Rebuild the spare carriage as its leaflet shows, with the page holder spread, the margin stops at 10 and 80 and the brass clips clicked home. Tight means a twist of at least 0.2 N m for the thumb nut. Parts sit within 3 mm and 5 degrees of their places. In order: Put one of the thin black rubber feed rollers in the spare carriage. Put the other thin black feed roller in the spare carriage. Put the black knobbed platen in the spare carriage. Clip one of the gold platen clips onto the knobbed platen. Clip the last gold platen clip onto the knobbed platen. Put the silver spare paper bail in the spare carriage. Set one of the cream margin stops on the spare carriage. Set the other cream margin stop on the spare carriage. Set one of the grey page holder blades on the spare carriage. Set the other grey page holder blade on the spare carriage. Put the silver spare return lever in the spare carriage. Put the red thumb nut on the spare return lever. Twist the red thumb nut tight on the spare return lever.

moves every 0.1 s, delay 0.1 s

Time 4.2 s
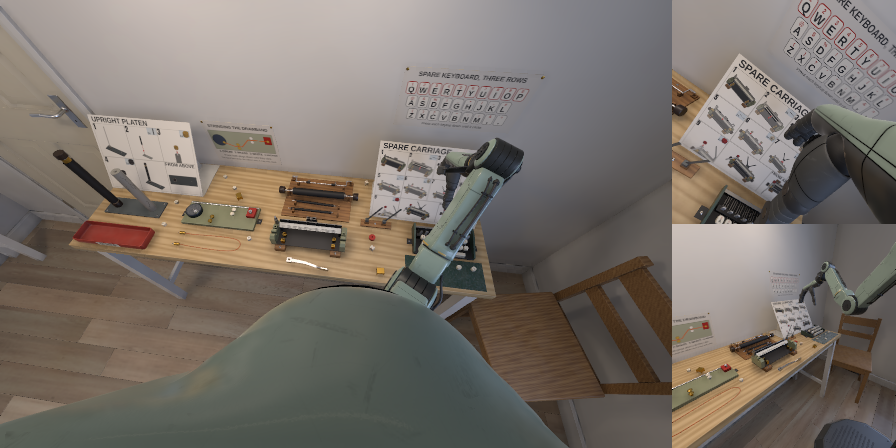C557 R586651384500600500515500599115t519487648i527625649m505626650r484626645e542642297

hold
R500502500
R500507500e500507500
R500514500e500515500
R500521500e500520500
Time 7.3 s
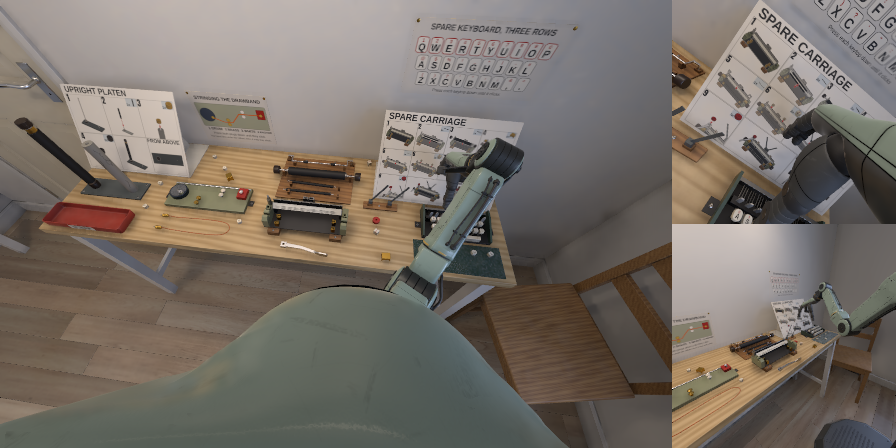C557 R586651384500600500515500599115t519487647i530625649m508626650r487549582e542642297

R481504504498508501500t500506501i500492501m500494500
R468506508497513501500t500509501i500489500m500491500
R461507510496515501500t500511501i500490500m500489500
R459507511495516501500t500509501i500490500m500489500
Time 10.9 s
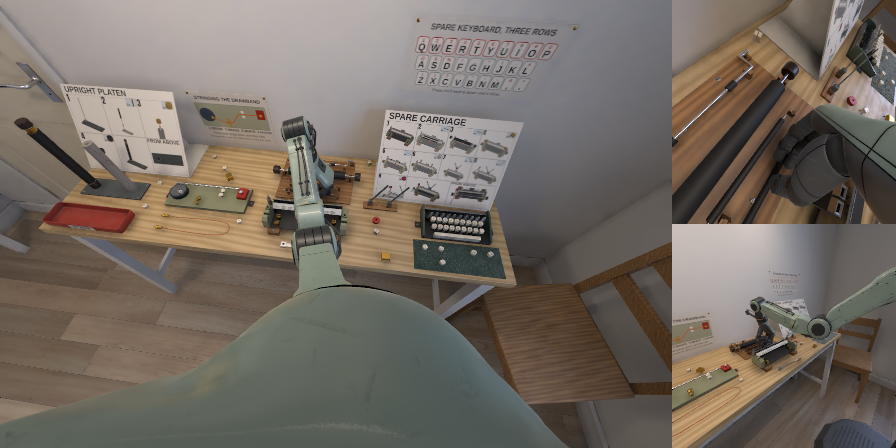C557 R479680408460592505591540489019t520537648i531575650m508574649r486548580e488631321

R485502505m500501501
R484502505
R485501504m501502501
R483501505501500501500
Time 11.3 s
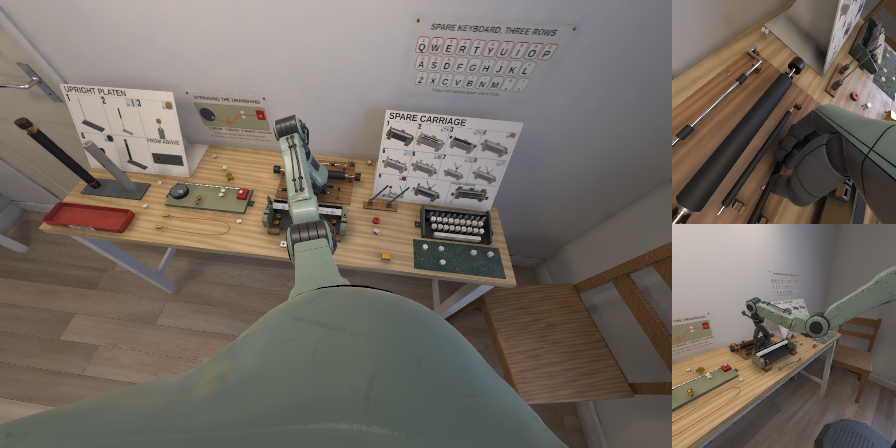C557 R473680409460592505591540488019t520537648i531575650m507575649r486548580e485628323

R481502506
R477503507
R475502508m501497500
R474500508m502496500
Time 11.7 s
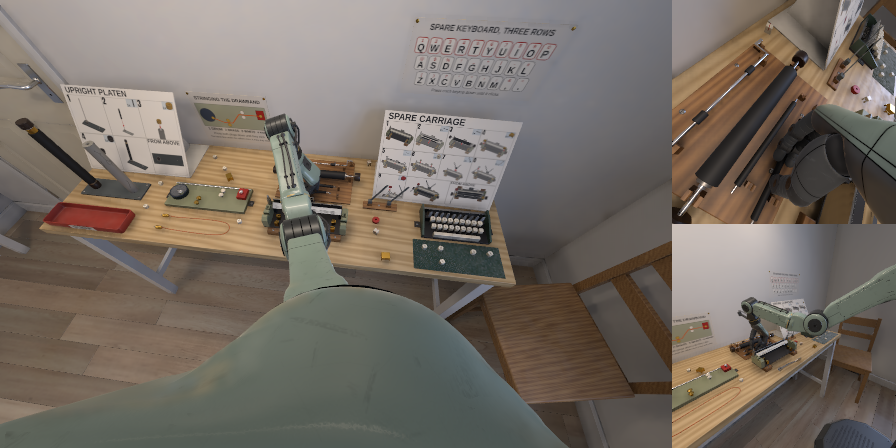C557 R465680411461592505591540488021t520537648i531575650m507579650r486548580e481625326

R477497507m502495500
R488488503m501497500
R498481500
R501487499m499500500
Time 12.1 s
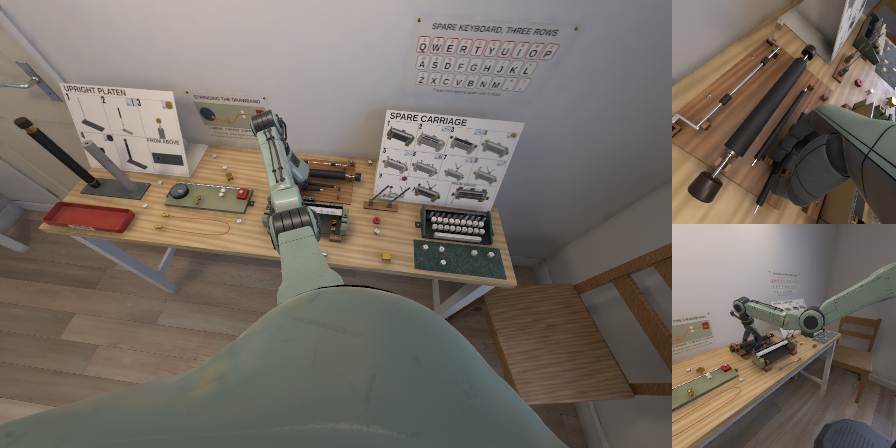C557 R459676411460592505591540488019t520537648i531575650m509574650r486548580e478622326

Rm499501500
hold
R500500501
hold
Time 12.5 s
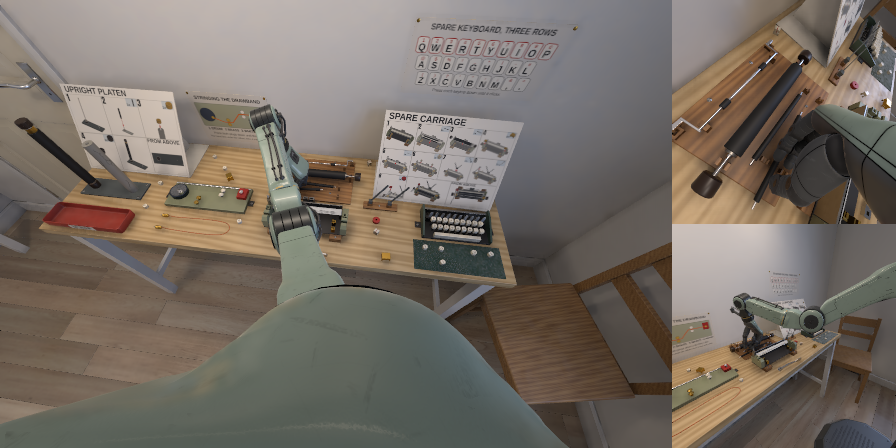C557 R459674412460591506591541489019t520537648i531575650m508575650r486548580e478622326

hold
R501499500
hold
hold
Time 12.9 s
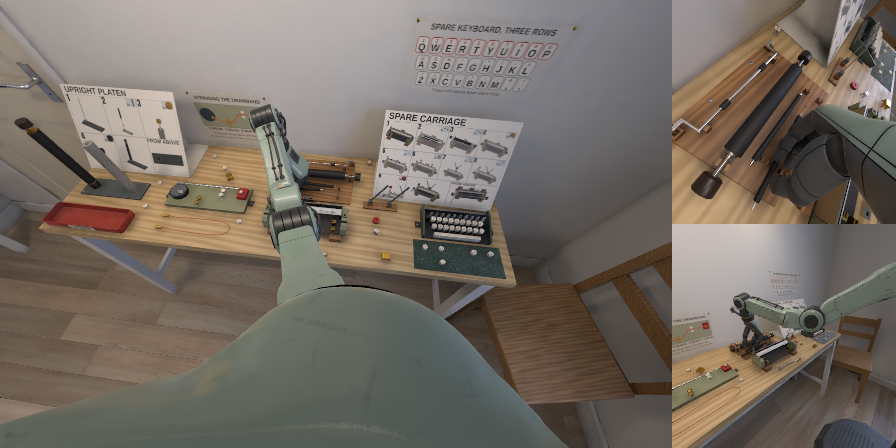C557 R459674412460591506591541489019t520537648i531575650m508575650r486548580e478622326

R514504498
R525509497
R521513497499500500500
R509513499
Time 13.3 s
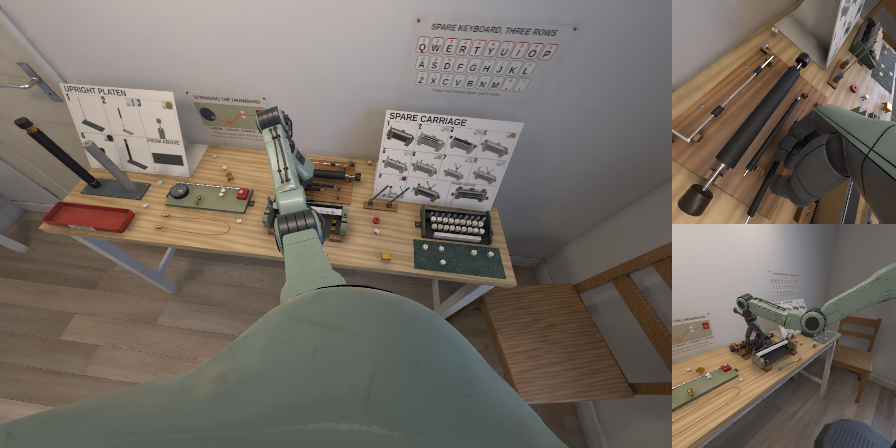C557 R465676411460591506591541489019t520537648i531575650m508575650r486548580e482625325

R496511500
R486506501
R480502501m500501500
R479499502
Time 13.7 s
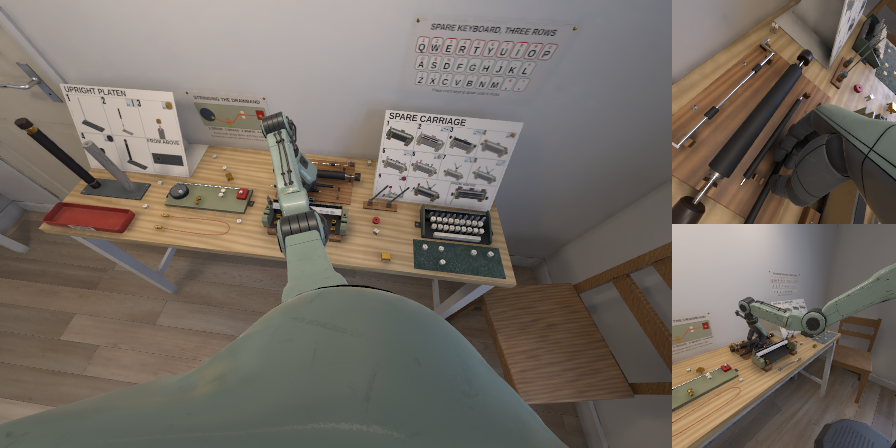C557 R463679412460592505591540488019t520537648i531575650m508574650r486548580e480623326

R486490502
R495481500
R501485499
R501494500
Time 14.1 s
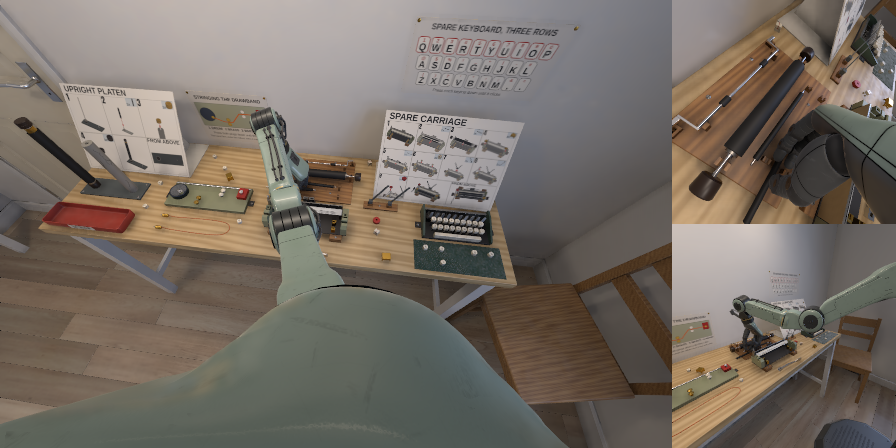C557 R459675411460592505591540488019t520537648i531575650m508575650r486548580e478621326

hold
hold
hold
hold
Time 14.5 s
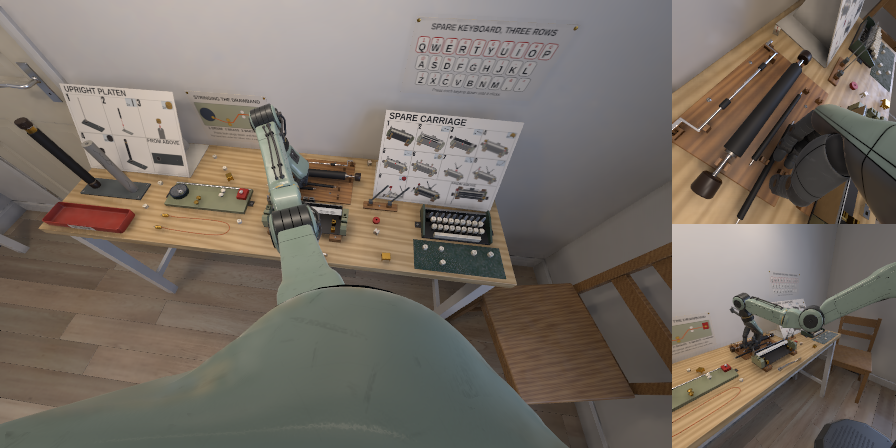C557 R459674412460591505591540488019t520537648i531575650m508575650r486548580e478621326

hold
R494500502500485496500
R488500505501471492500
R485499505502466491500
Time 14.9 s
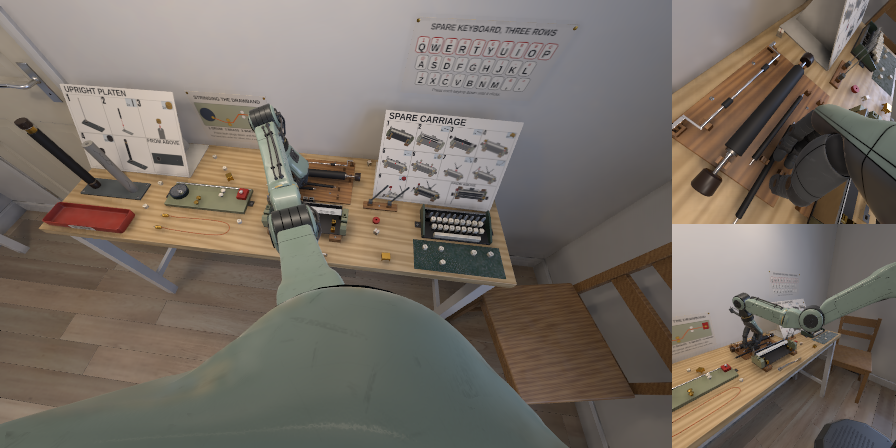C557 R457674412463593499593537503019t520537648i531575650m508575650r486548580e475620326

R485499504503466491500
R485499503504466491500
R485499502505466492500
R486500502506466493500
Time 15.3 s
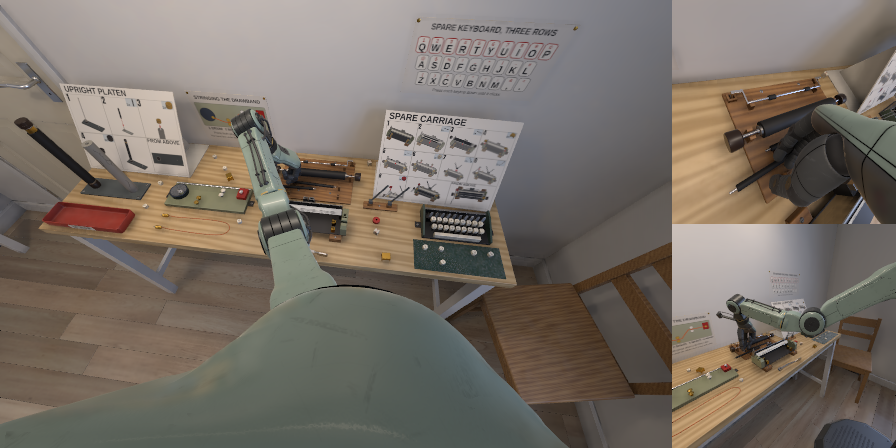C557 R452674413478597488585525546019t520537648i531575650m508575650r486548580e472623323

R486500502507466494500
R486500502508466495500
R486500501508466496500
R487500501508466497500
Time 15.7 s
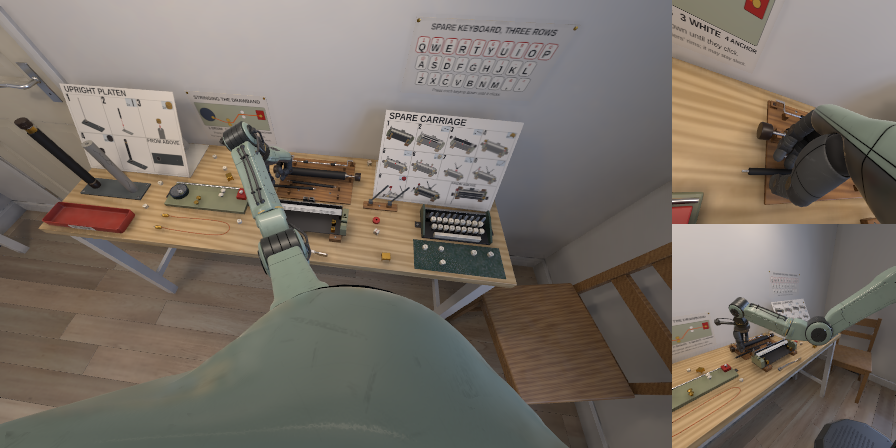C557 R446674415496600492545510589019t520537648i531575650m508575650r486548580e473634313

R488500501508469498500
R494500501506481500500
R498501500
hold
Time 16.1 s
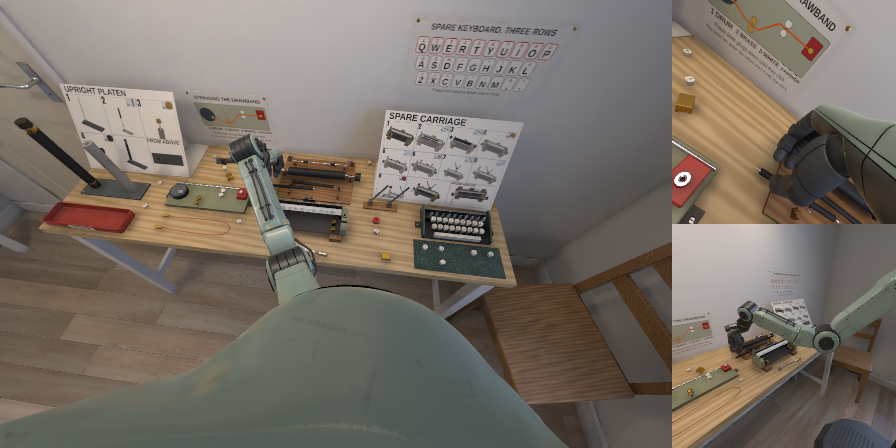C557 R442673416501600500511500599019t520537648i531575650m508575650r486548580e476639309

hold
R500500500500500500500
hold
R500505500
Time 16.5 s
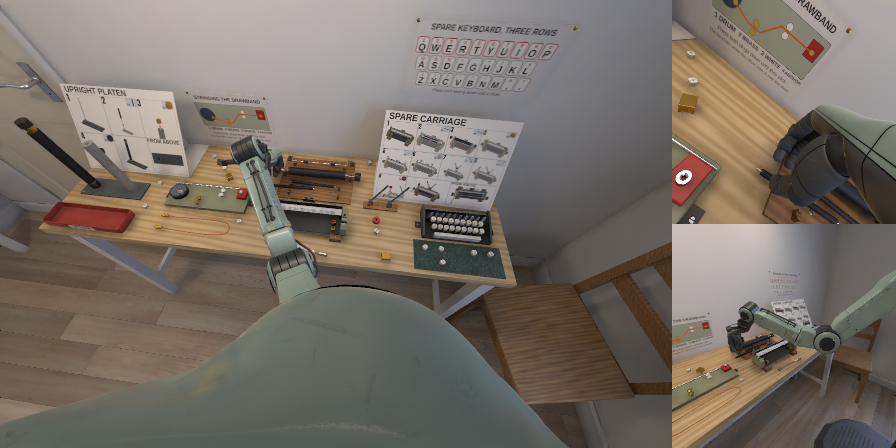C557 R442674416500600501510499599019t520537648i531575650m508575650r486548580e476639308

R500516501499501500500
R500522501
R500519501
R501512500
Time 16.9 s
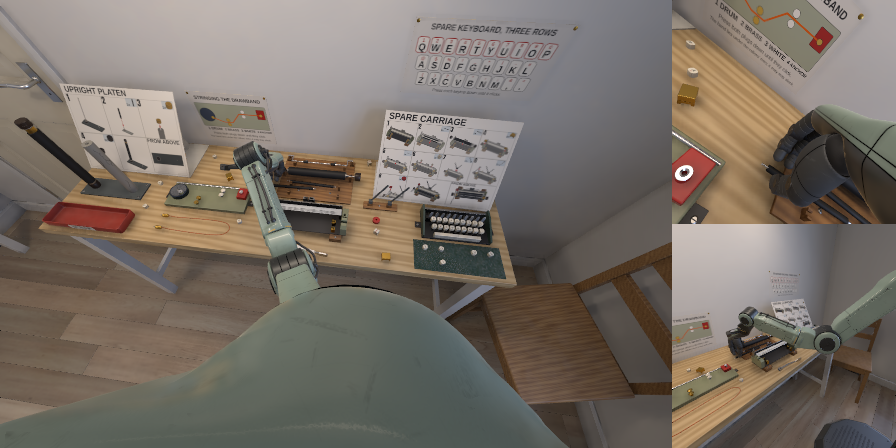C557 R442682416500600499511501599019t520537648i531575650m508575650r486548580e476640308

hold
R500501500
hold
Rt500502500i500497500m500497500
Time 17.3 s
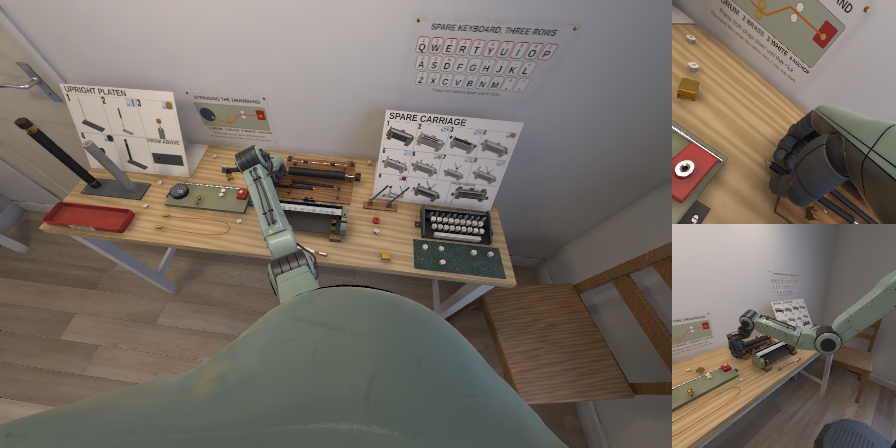C557 R442683416500600500511500599019t520537648i531575650m508574649r486548580e477640308

Rt500504500i500496500m500496500
Ri500495500
Rt500504500i500495500m500496500
Rt500503500i500495500m500496500
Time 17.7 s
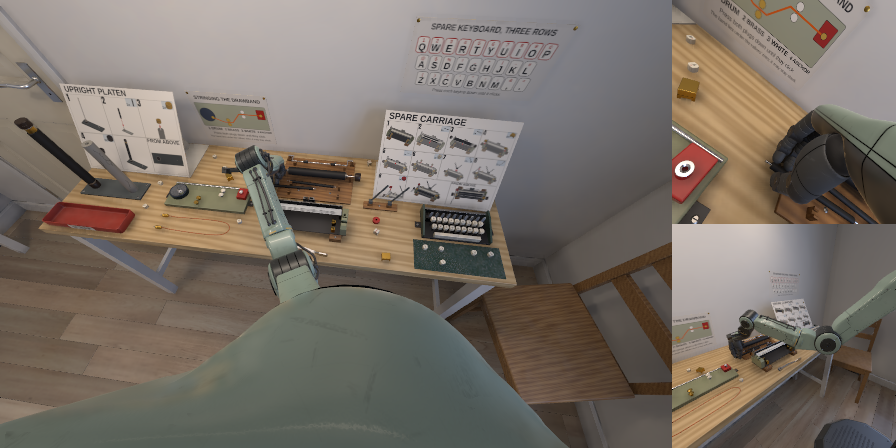C557 R442683416500600500511500599011t520540648i531571650m508571649r486548580e477640307

Rt500503500i500495500m500496500
Rt500499500i500499500m500501500
Rt500507498i499497499m500498499r500500499
Rt501514495i499495497m500495497r500500496
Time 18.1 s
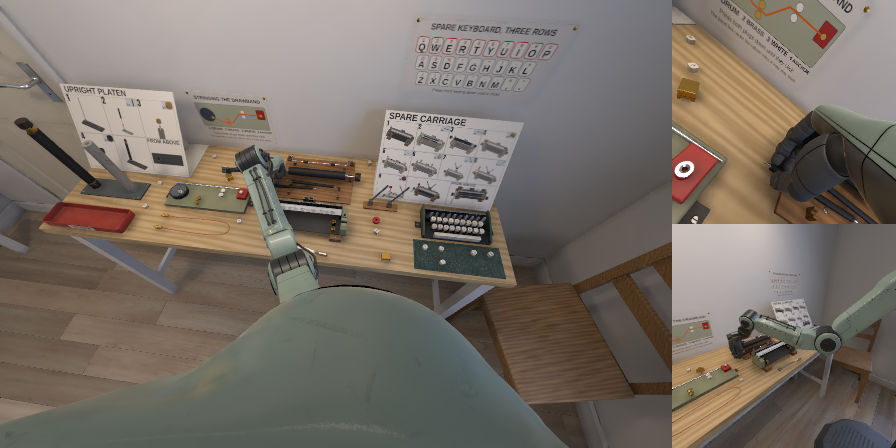C557 R442683416500600500511500599009t520541649i531568650m508569650r486548580e476640308

Rt502519493i498492496m499492496
Rr500500496
Ri498491497m499492497r500500497
Rt502516495r500500497
